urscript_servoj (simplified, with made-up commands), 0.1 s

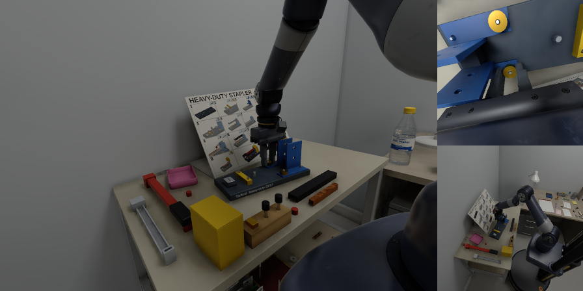R joints 10 57 76 0 47 161, 568 -91 41, 0 0 -100, -15 99 0, 24. Torso joints 537. Camera 24 268 318, 90 -31 -31, -35 -93 -8
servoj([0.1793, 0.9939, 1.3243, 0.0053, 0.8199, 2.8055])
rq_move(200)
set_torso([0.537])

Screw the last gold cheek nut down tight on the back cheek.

servoj([0.1790, 0.9961, 1.3176, 0.0038, 0.8274, 2.5898])
rq_move(165)
